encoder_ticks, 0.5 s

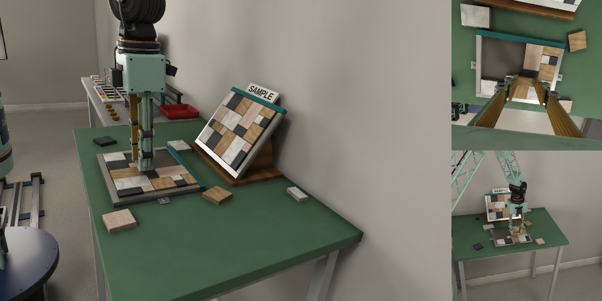R joints 53 41 109 -1 29 -52, 478 -594 67, 0 -2 -100, 1 -100 2, 50. Torso joints 164. Base. Camera 309 -1283 384, 46 80 -38, 88 -47 8
2647,2519,3283,2032,2378,1457,50,164,0,0,2048

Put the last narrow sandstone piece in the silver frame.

2605,2490,3382,2052,2321,1486,47,164,0,0,2048
